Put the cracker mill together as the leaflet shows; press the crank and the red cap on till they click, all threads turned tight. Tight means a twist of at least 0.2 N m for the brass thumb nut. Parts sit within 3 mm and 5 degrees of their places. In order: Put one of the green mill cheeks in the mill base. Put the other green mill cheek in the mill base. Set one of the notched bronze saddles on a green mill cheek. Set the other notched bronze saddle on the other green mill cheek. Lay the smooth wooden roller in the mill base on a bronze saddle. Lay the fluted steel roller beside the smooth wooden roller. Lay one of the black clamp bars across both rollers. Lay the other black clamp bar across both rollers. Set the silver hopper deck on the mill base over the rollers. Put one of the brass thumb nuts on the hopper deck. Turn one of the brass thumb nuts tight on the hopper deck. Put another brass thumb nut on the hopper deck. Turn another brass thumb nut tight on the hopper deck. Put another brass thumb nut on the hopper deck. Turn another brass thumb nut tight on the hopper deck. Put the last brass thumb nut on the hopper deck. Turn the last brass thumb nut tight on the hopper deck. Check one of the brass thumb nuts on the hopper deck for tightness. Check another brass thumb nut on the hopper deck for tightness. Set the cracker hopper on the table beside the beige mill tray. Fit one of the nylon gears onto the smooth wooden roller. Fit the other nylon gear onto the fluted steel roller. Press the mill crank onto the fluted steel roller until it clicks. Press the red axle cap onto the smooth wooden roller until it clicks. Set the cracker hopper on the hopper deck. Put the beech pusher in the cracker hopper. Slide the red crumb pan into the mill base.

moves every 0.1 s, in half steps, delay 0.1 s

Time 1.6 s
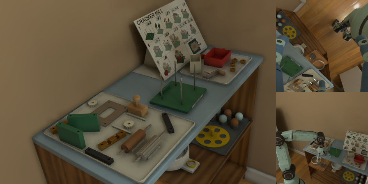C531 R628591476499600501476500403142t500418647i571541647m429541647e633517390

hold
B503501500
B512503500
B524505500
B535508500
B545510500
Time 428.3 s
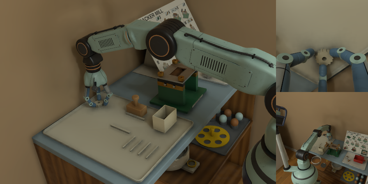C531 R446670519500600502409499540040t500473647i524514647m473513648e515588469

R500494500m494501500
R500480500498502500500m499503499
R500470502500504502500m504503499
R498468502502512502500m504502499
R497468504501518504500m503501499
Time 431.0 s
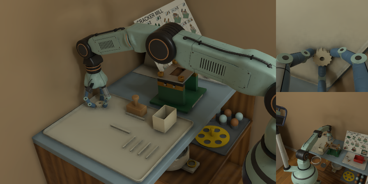C531 R445671520500600500421500562038t500474647i524514646m476514647e514591470

Rt500503500i499499500m504497500
Rt500504498i496497498m504498498
Rt500510496i488493495m511494495
Rt500516493i481489491m518490491
Ri481489490m519489490
Rt500515493
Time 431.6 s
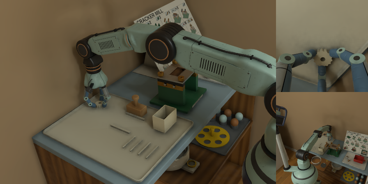C531 R445671520500600500421500562031t500478646i522513646m479512646e514591470

hold
hold
R500498502
R502490500
R502472498
R505454497
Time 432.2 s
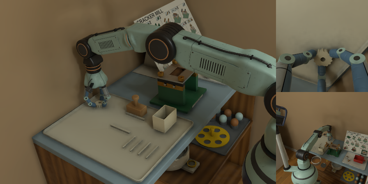C531 R446669520500600500421500562031t500478646i521513646m479511646e515589470

R507440497m519491491
R507430495
R507430493
R507430495
R509428495
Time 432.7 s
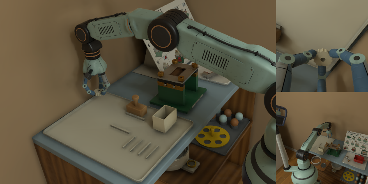C531 R447652519500600500421499562031t500478646i522513646m479512646e517578468

R507426495
R507428493
R507428493
R509430495t500514494m519492491
R509432495
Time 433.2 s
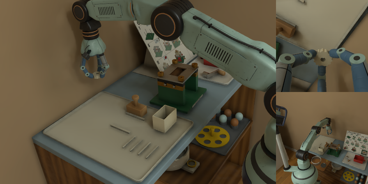C531 R450631517500600500421499561031t500478646i522513646m479512646e520570466

R507434495
R507438495
R505456495
R503472496
R500488498
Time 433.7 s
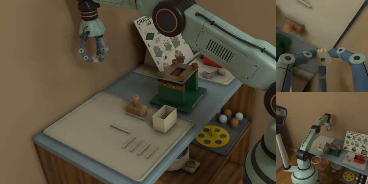C531 R451616516500600500421499561031t500478646i522513646m480512646e521569466

R500498500
R500500500
hold
hold
B499498500
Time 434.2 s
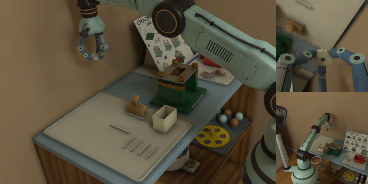C531 R451615516500600500421500561031t500478646i522513646m480512646e521569466

B497494500
R502500502i480490491 B495489500
B493485500
B490482500
B488478500
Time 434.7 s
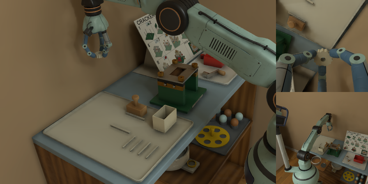C531 R456615521500600500421500561031t500479646i522513646m480512646e525569472

B487475500
B486472500
B485469500
B484467500
B482466501
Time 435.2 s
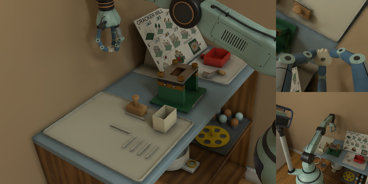C531 R468615535500600500421500561031t500479646i522513646m480512646e537569485

B481464501
B481463500
B481462500
B482463500
B482463500
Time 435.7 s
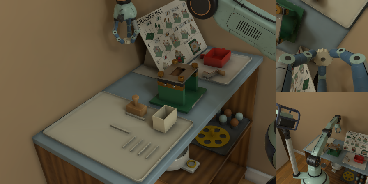C531 R481615550500600500421500561031t500479646i522513646m480512646e549569499

B482465500
B482466500
B483468500
B485471500
Rt500513494i480489490m520492490 B487473500
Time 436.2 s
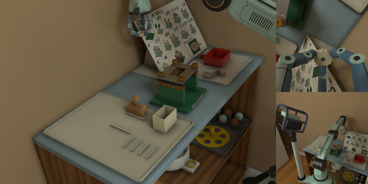C531 R497615568500600500421500561031t500479646i522513646m480512646e566569518

B488476500
B490480500
B492484501
B494488501
B496492500
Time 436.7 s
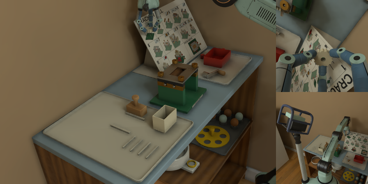C531 R504615576500600500421500561031t500479646i522513646m480513646e573569527

B498495499
hold
hold
Ri479491490m519491490
hold
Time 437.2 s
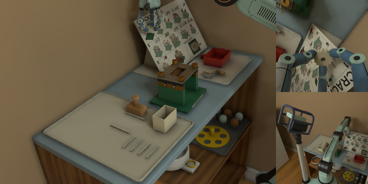C531 R505615577500600500421500561031t500479646i522513646m480513646e574569528

hold
R504504499495500503500
R511508496491500507500
R522514491484500511500
R533520487477502514500
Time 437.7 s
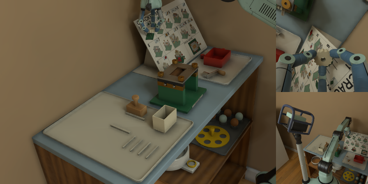C531 R507617576495600493421500561031t500479646i522514646m480513646e578562527

R539526482471504517500
R542530481466502521500
R544532481466502523500
R546532481464502522500
R546532481464502522500
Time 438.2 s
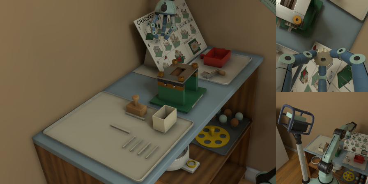C531 R518625570476590464422504563031t500479646i522514646m480513646e590551530

R546534481464502522500
R546536481464502522500
R546536479462502522500
R544534479464500520500
R544536479464500520500t501512495i480489490
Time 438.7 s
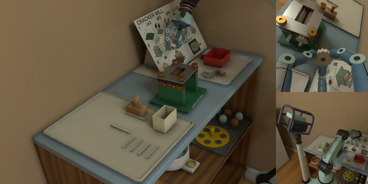C531 R530634563458566438422508562031t500479646i521514646m480513646e597553538

R544536479464502520500
R544538479462502522500
R544536479464500522500
R544536479464500520500
R542536477464500520500
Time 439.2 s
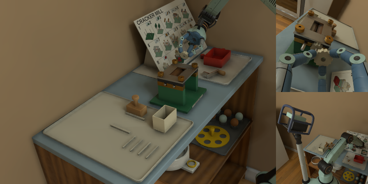C531 R541643557447532422420513559031t500479646i522513646m480513646e600564549

R540536476464500520500
R534532477469500517500
R525524482478498512500
R515516484484498510500
R506510489491500505500
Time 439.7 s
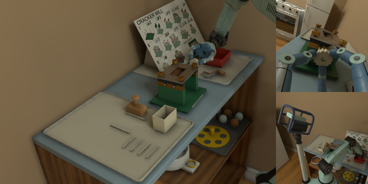C531 R549650552444504417418515555031t500479646i522513646m480513646e600577556

R501504494496500501500
hold
hold
hold
R500500498
R499502496
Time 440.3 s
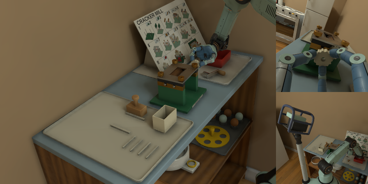C531 R550650551444502417418516555031t500479646i522513646m480513646e600578557

R495502493500500502500
R495502493
R497502493500498502500
R497502493
R495502493
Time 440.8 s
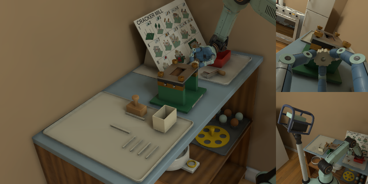C531 R549651549445501416417515554031t500479646i522513646m480513646e599579556

R495502493500500502500
R495502493
R495500491t501512495i479489489m519492491
R495500491
R495500491
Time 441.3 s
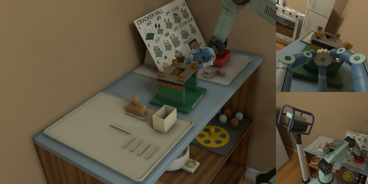C531 R547651547445500416417514554031t500479646i522513646m480513646e598579555

R493500491
R493500491t501511496
R495500491
R495500491
R495500491t501512495i479490489
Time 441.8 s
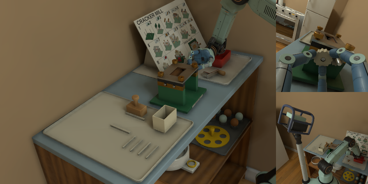C531 R546651544445500416417514554031t500478646i522513646m480513646e596578554

R495500491
R493500491
R493500491
R495500491
R495500491
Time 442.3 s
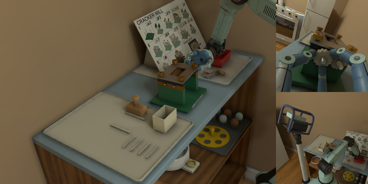C531 R544651542445500416417514554031t500478646i522513646m480513646e595577553

R493500491
R493498491
R500500500
hold
hold
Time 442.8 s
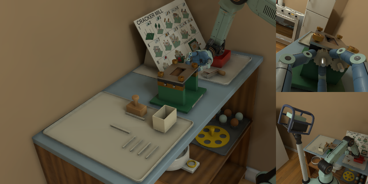C531 R543651541445500416417514554031t500478646i521513645m480512646e595577553

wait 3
Rt501511496i481490491m518492492
Rt501505498i490495497m509496497
Rt500499500i500500501m500500501
Rt500498500i502501500m498501500
Rt500496500i503502500m497502500
Ri503502499m497502499
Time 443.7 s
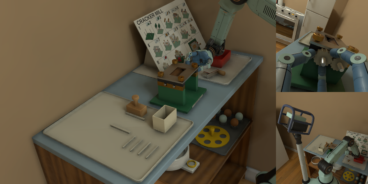C531 R543651541445500416417514554036t500475647i523514646m477513647e595577553

hold
Rm500501500
hold
hold
R503498505
R508498512
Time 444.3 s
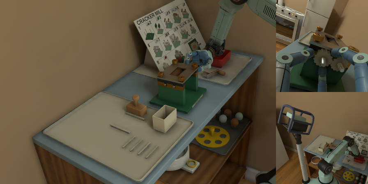C531 R543651541445500416417514554041t500473647i526516645m476515646e595577553

R514500523t500498500i499499501m499500500
R519502530500500498500t500497500
R523502532505500495500
R525500533510500491500
R522500526516500487500i501500500m499500500
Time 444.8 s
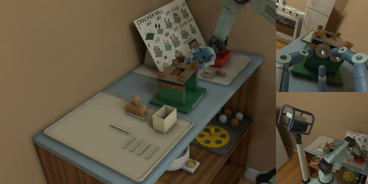C531 R549651549445505417418515555042t500470647i525515646m475515646e599577556

R519500521524500480500
R516500515528500476500
R514500513531500475500
R512500510531500473500
R512500510533500473500
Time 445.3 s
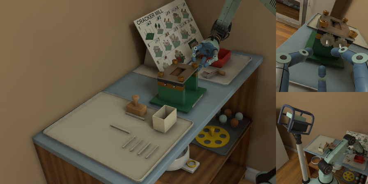C531 R553652553448534421421518559043t500470647i526515646m474515647e603566552

R514502511533500473500
R512502510531500473500
R513500508531502473500
R513500508533502475500
R513500508533502475500
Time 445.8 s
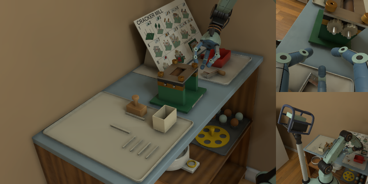C531 R558654556462570440428518567043t500470647i526515646m474515647e605548539

R513502508533502475500
R511502510535502473500
R511502510533502475500
R511502508533504475500
R513504506533504475500
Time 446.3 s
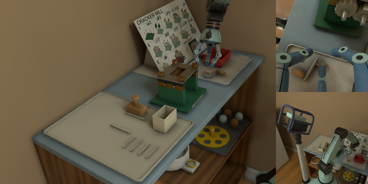C531 R562655560480592466434513574043t500470647i526515646m474515647e605539526

R513504508534504477500
R511506508532504479500
R507508505525502482500
R504510503518502487500
R504512501514502490500
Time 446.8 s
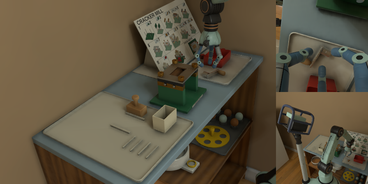C531 R565658562496600491438505578043t500470647i526515646m474515647e603535518

R504510501
R502506500502500498500
hold
hold
hold
R500502500t500505500i497498500m504497500
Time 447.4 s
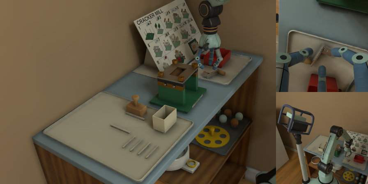C531 R565659562499600494438504579043t500470647i526515646m474515647e602535518

R500506502
R498512502t500505500i497498500m504497500
R496518501500500498500i496498500m503499500
R495520503t500504499i496498499m504498499
R495522503t500509496i489494496m511494495
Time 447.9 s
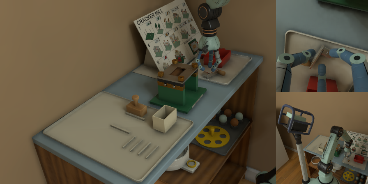C531 R565663563500600494438504579031t500477647i521512646m480512646e600537520

R498526502t500499500i499499500m500500501
R498526500t500497501m497502501
R498524498t500495502i504502502m495503502
R500520498
R500514500
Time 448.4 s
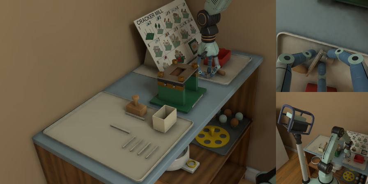C531 R564669563500600494438504579030t500477646i519511646m480512646e598540522

R500510500
hold
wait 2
Rt500505500i497498500m504498500
hold
Rt500505500i496498500m504498500
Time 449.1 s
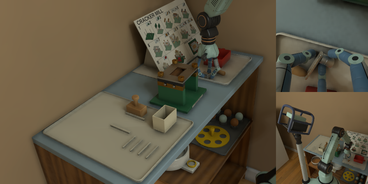C531 R564671563500600494438504579026t500479647i519511646m481511646e597541523

Rt500505500i500501500m499500500
Rt500505500m499500500
Rt500503499i495497498m505497498
Rt500509495i485491493m516491493
Rt500513492i480488489m521488488
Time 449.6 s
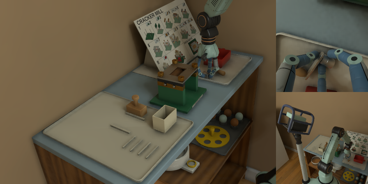C531 R564671563500600494438504579020t500485646i517510646m483510646e597541523

Ri482490490m519490490
Ri482491490m518491490
Rt500511494
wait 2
R500496500
R500492500
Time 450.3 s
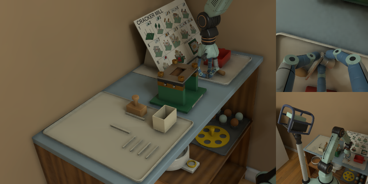C531 R564671563500600494438504579017t500487645i516508646m484508646e597541523

R500480500
R500470500
R500462500
R500460500t500512494i479491489m521490488
R500468502t500514492i477489486m523488485
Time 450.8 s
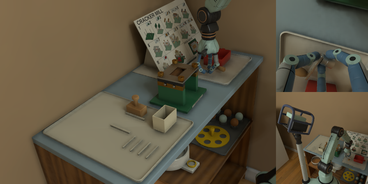C531 R564663563499600494438504579017t500487645i516508646m484508646e600537519

R500478500t500516491i475488484m525487483
R500490500
Rm525488484
hold
hold
R498498500500494500500
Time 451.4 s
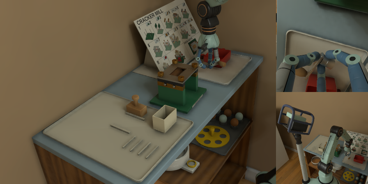C531 R564659563500600494438504579016t500487645i516508645m484507646e601536518

R496496497500484500500
R494494497502470502500
R490492496504456503500
R489490494504444503500
R487488492504436503500
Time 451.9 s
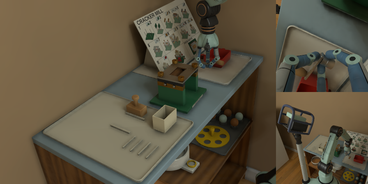C531 R563658562499600496423502563016t500487645i516508645m484507646e601535517

R487488492506432503500
R485486491506430501500
R485486493504432501500
R485488493504430501500
R487488494506430501500
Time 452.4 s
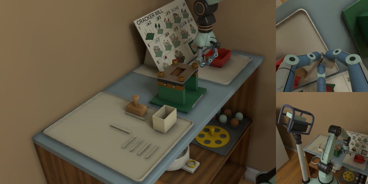C531 R559654560499600500400499497016t500487645i516508645m484507646e602533513

R487488492506430499500
R485486491506432499500
R485486491504432499500
R486488489504438499500
R484490487504444499500
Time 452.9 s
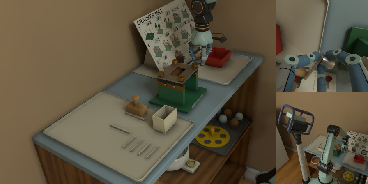C531 R555651558498600504420501440016t500487645i516508645m484507646e602532510

R484492485505456497500
R488494486502470498500
R490496486502482500500
R491498490t500512493i475490485m527490483
R495500495
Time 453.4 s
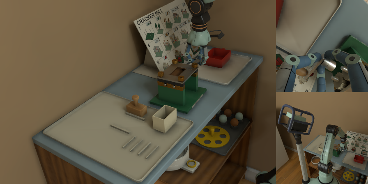C531 R552649554498600507447505415013t500490644i515507645m484506645e602531507

hold
hold
hold
R500500498500498500500
R499502494500496500500
R497504491502496500500t500511494i474491485m527490483
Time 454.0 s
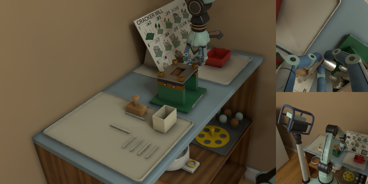C531 R551650554497600507448505415013t500490643i515507645m484507645e602531507

R497504491502496498500
R498502489502496498500
R497502491502494500500
R497502491
R495502491
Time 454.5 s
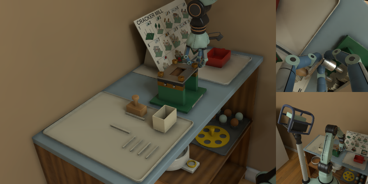C531 R550651551498600509452507413013t500490644i515507645m484507645e601531505

R495500491t500510495i474492484m528491483
R495500493
R495500493
R493500491
R495498491
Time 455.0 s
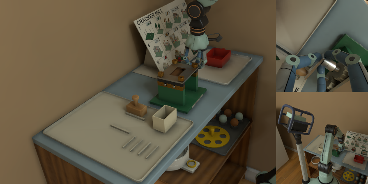C531 R549651549498600509452507413013t500490644i515507645m484507645e601531505

R495498491
R495500491
R495500491t500509495i473491483m529491482
R495498491
R495498491
